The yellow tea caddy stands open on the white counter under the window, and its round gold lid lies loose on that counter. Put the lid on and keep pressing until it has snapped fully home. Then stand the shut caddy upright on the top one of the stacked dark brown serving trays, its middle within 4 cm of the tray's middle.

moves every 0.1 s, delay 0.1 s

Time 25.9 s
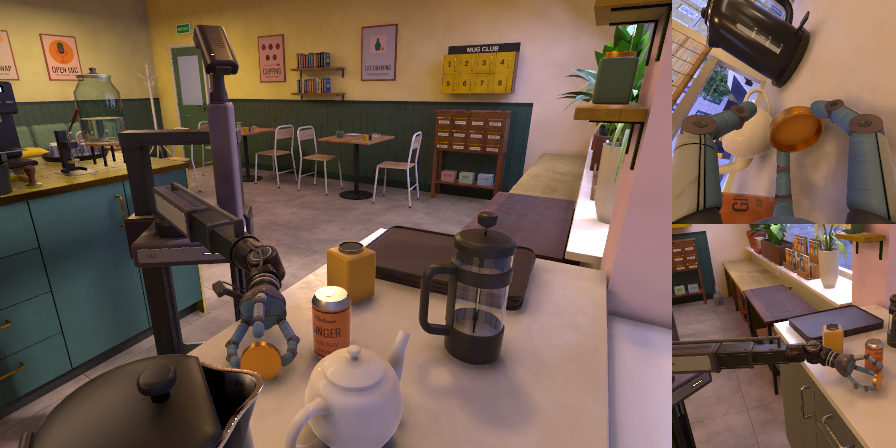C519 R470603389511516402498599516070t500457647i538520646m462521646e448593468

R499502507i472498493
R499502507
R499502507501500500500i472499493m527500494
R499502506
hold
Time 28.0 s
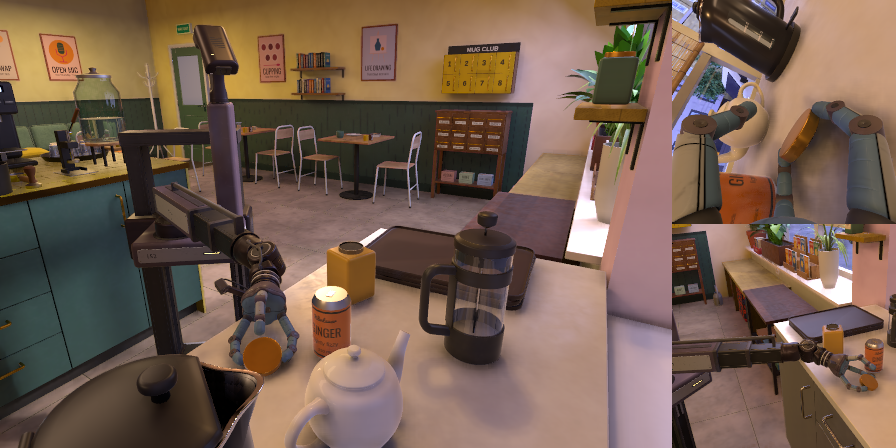C519 R469606395511521403498598521071t500457647i538522647m462523647e446593474

R500501501
hold
hold
Rt500495499i475501493m525499493
R500501500t500492499i478502494m522500494
Rt500493500i479503495m521501495
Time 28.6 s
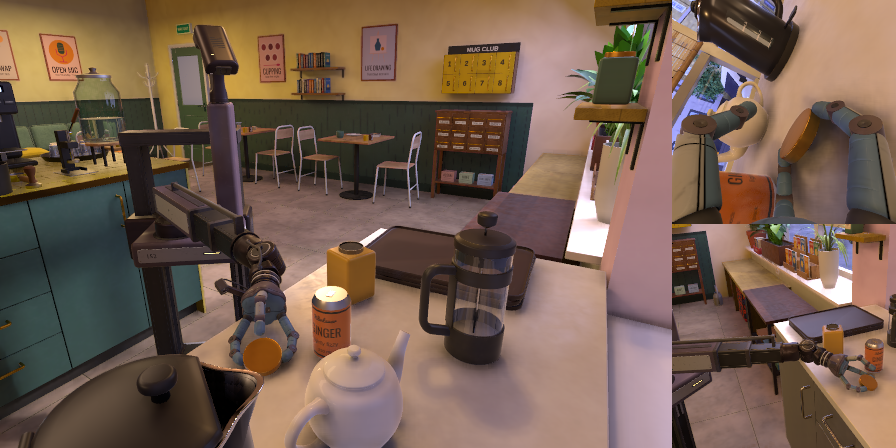C519 R469606395511521403498598521073t500454647i538523647m462523647e446593474

Ri480502495m520501495
Ri481501496m519502496
Ri482501496m517502496
Ri483500497m516502497
Ri484500497m515501498
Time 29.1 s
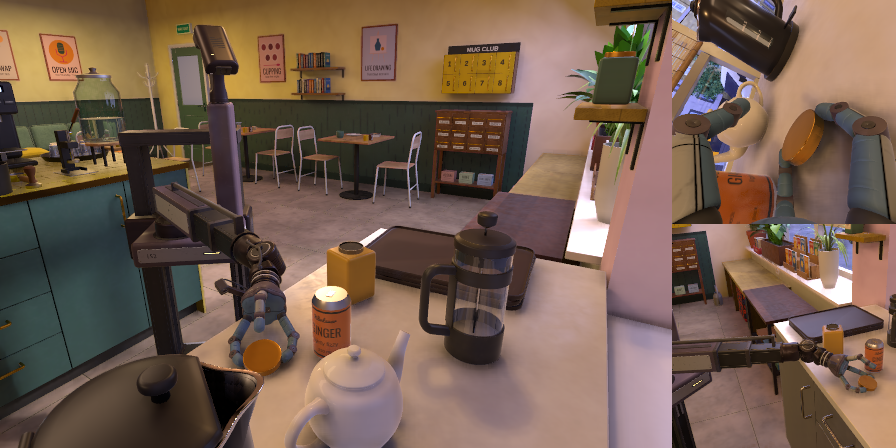C519 R469606395511521403498598521079t500449647i538527646m462525646e446593474

Ri485500497m514501498
Ri486500498m513501499
Ri487500498m512501499
Ri488500499m511500499
Ri489500499m510500499
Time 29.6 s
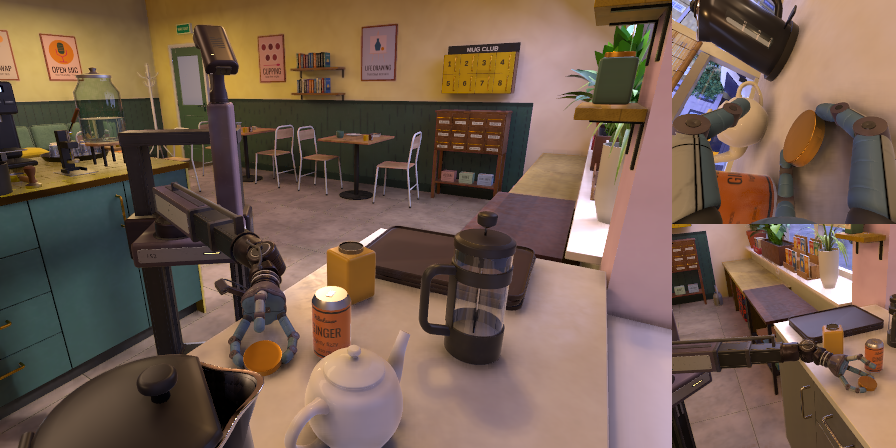C519 R469606395511522403498598521081t500449647i538527646m461527646e446593474

Ri490499499m509500499
Ri491499499m508499499
Ri492499499m507499499
Ri493499499m506499499
Ri494499500m505499500
Ri495498500m504499500
Ri496498500m503499500
Ri497498500m503499500
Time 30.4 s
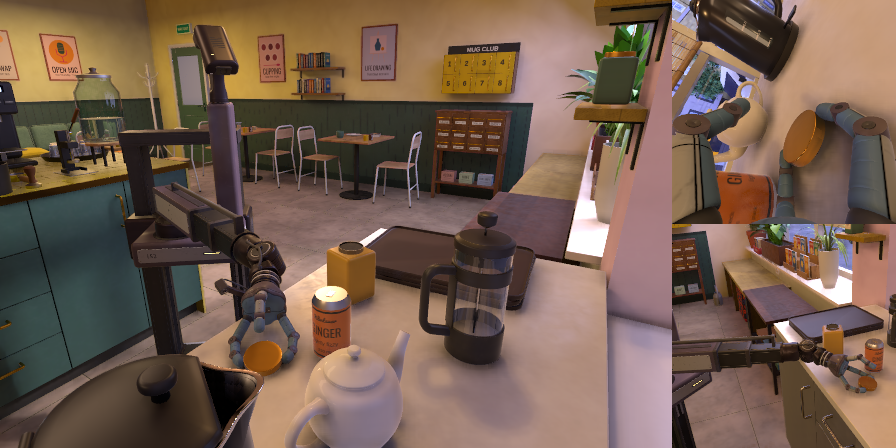C519 R469606395511522403498598521081t500449647i539527646m460526647e446593474

Ri498498500m502499500
Ri499498500m501499500
Ri500499500m500499500
Ri501499500
Ri501500500m499500500
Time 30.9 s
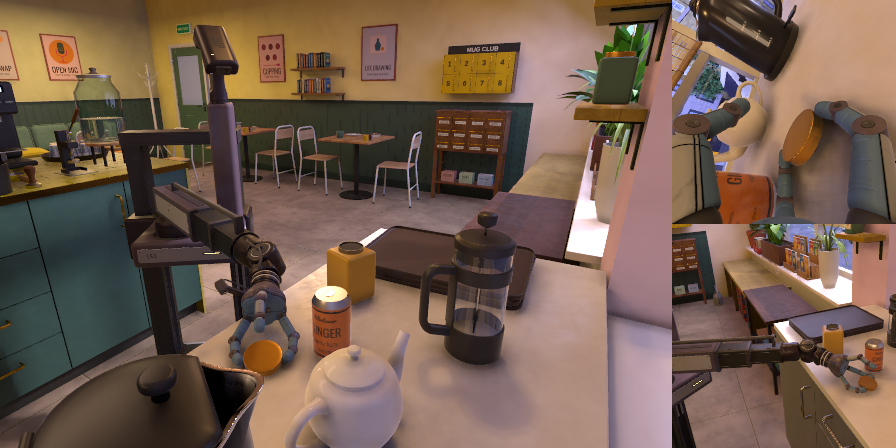C519 R469606395511522403498598522081t500449647i540524647m460525647e447593474

Ri502500500m499500500
Rt500498500i505502500m495501500
Ri505502500m495502500
Rt500498500i504502500
Ri503501500
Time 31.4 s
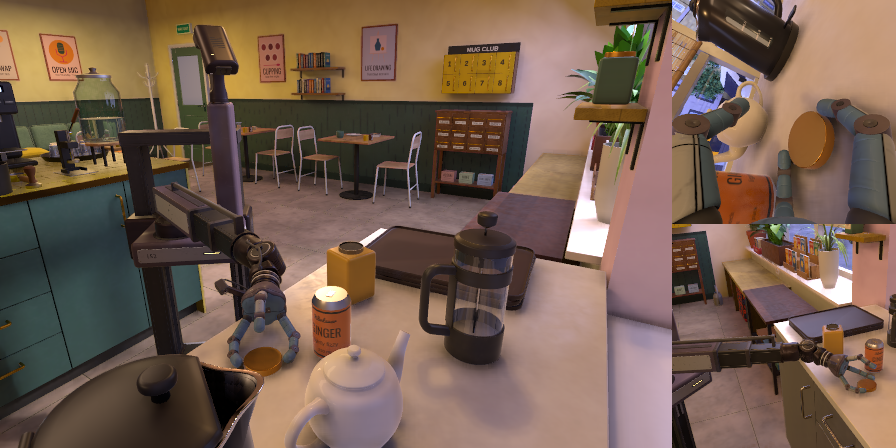C519 R469606395511522403498598522088t500447647i544526647m455526647e446593474

hold
Rm499500500
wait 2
R500499500
R500495500e500495500
R500489500e500489500
R500482500e500481500
R500474500e500476500
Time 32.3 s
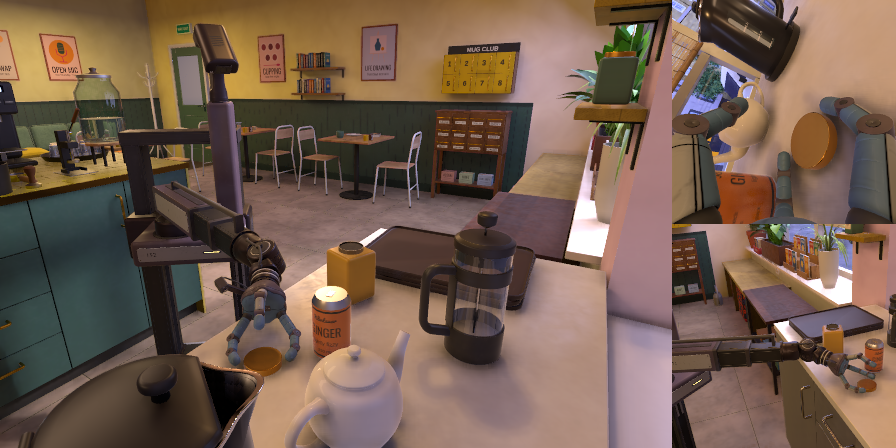C519 R469604395511521403498598521090t500447647i546526647m454526647e446590474

R500468500e500472501
R500463500e500469501
R500463500e500469501
R500463500e500469501
R500465500e500469500
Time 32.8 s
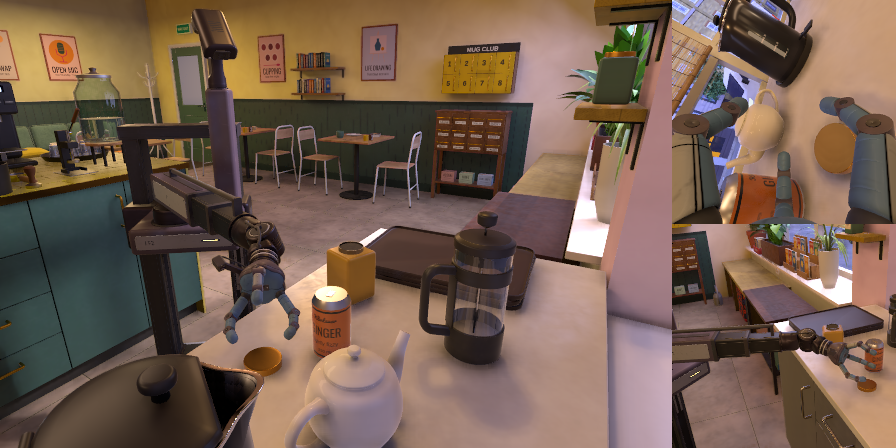C519 R469591395511520403498598520090t500447647i546526647m454526647e446579474

R500466500e500469500
R500465500e500469500
R500465500e500469500
R500466500e500469500
R500465500e500469500
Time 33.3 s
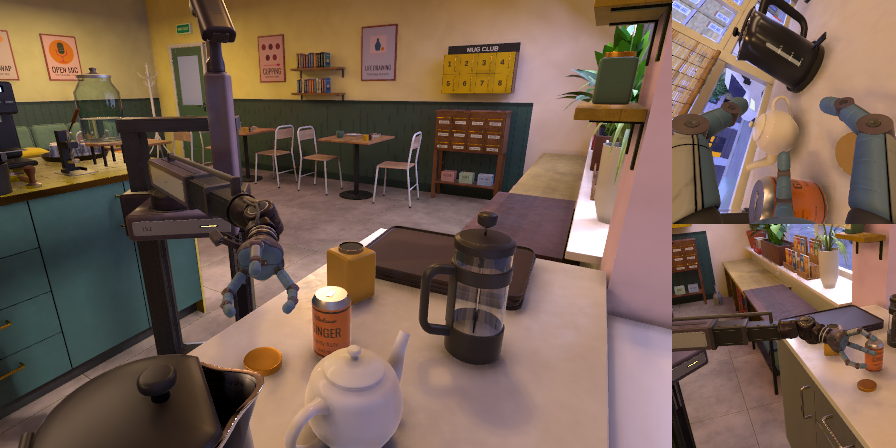C519 R469578395511520403498598520090t500447647i546526647m454526647e447566474

R499467500e500469500
R499466500e500469500
R499466500e500469500
R500466500e500469500
R500466500e500469500
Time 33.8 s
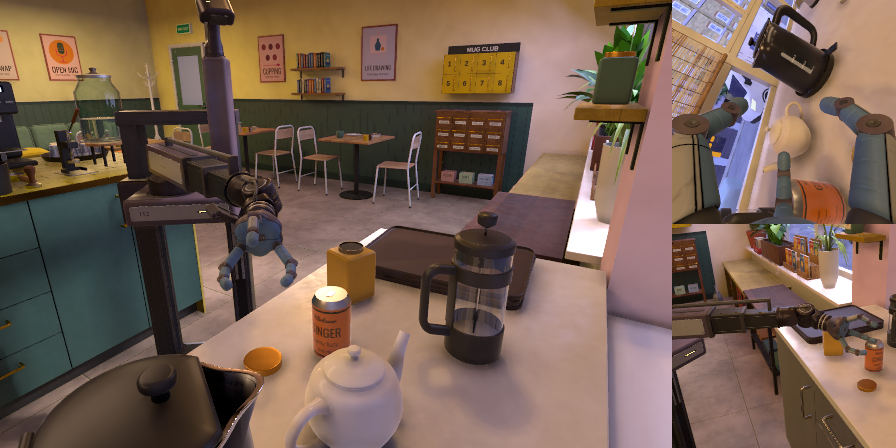C519 R469565395511520403498598520090t500447647i546526647m454526647e446554474

R500468500e500469500
R500471500e500469499
R500477500e500474499
R500484500e500482499
R500492500
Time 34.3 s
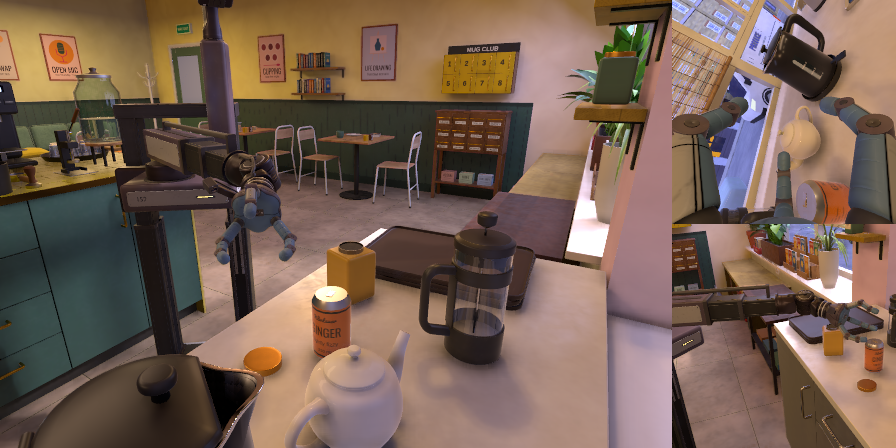C519 R469556395511521403498598521090t500447647i546526647m454526647e446542474

hold
hold
hold
R501505497503500501500t500505500i496498500m504498500
R501511494506500501500
R502522489511500502500i496498500m504498500
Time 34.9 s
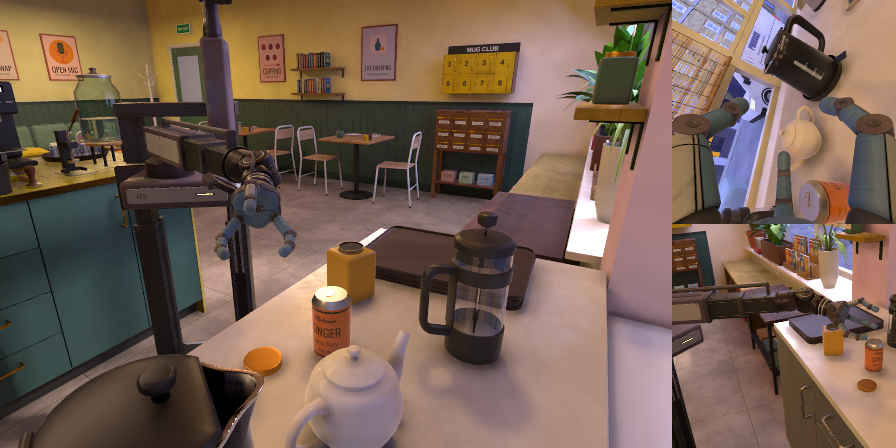C519 R469556394511524403497597523085t500450647i544525647m456525647e447542473

R502531486516499502500t500503500i496498500m504498500
R503538484520499503500t500509499i489494499m511494499
R503542484522499503500t500502500i497499500m502498500
R503543486523499503500t500498500i501501500m498501500
R503543488524499503500
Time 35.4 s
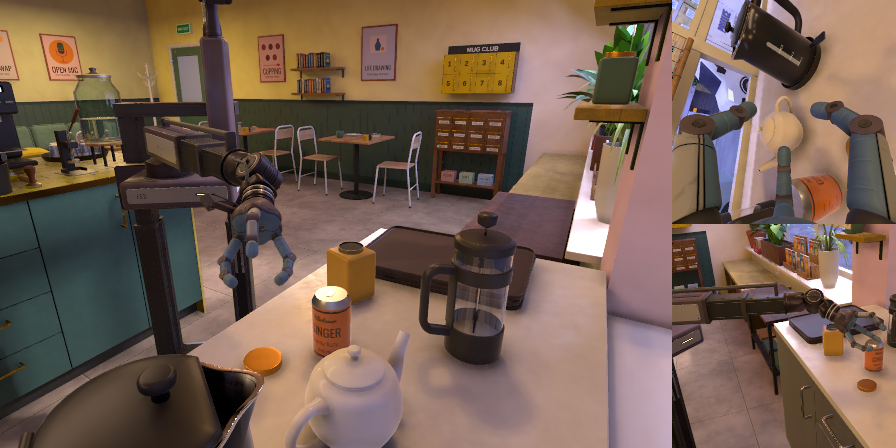C519 R470570389511546412494589546073t500455647i538522646m462522646e449542463

R502541491524499503500m497502500
R501540493524499503500
R501538496524499504500
R501536498524499504500
R501533500524499504500
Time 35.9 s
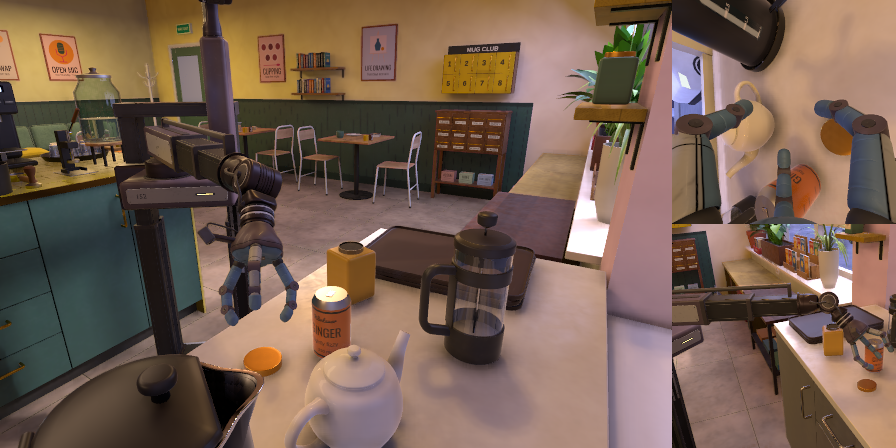C519 R471586387509572431489569571079t500452647i540524646m459524646e451542450

R500531502524500503500
R500528504524500503500
R500525506525499503500
R500522507525499503500
R499519508525499503500
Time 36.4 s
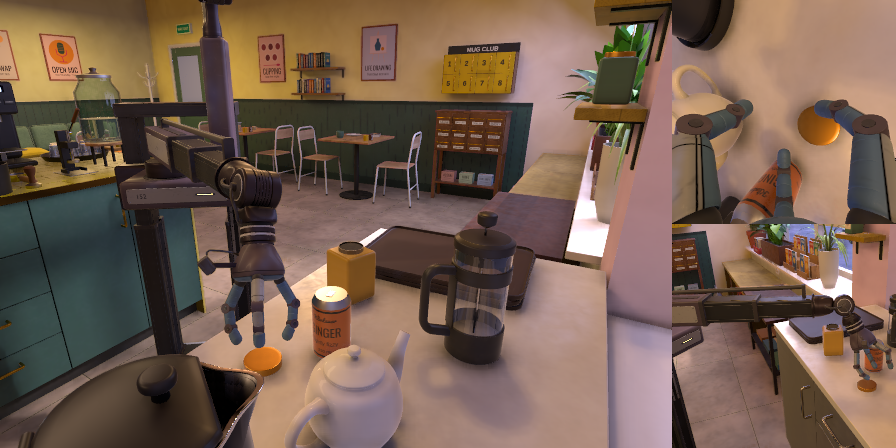C519 R471597389506590458486543589079t500452647i540524646m459524646e454542436

R498516509524499504500
R498513510524499504500
R498510510523499504500
R498507510522500503500
R498504508518500502500
